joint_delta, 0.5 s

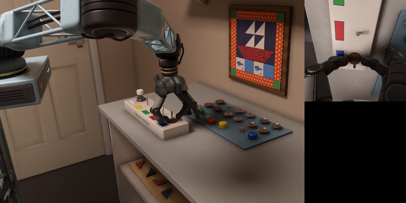R joints 52 78 71 121 -89 68 50, 602 17 53, 0 0 -100, 96 29 0, 32, tips 0 -30 158, 30 95 176, 0 25 161, -30 95 176. Torso joints 574. Base. Camera 351 -1066 541, 15 93 -35, 98 -19 -8

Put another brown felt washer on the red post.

R506480526504530513493515t500495500i500529483m500509500r500529483 T499 B500500500
